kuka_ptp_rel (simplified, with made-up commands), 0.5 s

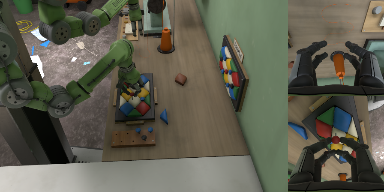R joints -42 -2 32 87 132 138 8, 390 116 892, 6 17 -98, -96 29 -1, 17, tips 18 -17 146, 18 17 146, -18 7 143, -18 -6 143. L joints 58 -12 76 44 134 128 -3, 328 586 929, 6 8 -99, -17 98 7, 46, tips 18 31 146, 18 -31 147, -18 -31 146, -18 31 146. Torso joints 739. Base. Camera 643 -774 1704, -17 72 -68, 98 17 -6

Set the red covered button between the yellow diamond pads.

R: PTP_REL {A1 -8.24, A2 10.58, A3 -10.70, A4 -4.39, A5 3.39, A6 -13.84, A7 39.12}
R: GRIP(2.8)
L: PTP_REL {A1 -0.09, A2 -0.24, A3 0.19, A4 0.15, A5 -0.11, A6 0.09, A7 0.02}
L: GRIP(46.3)
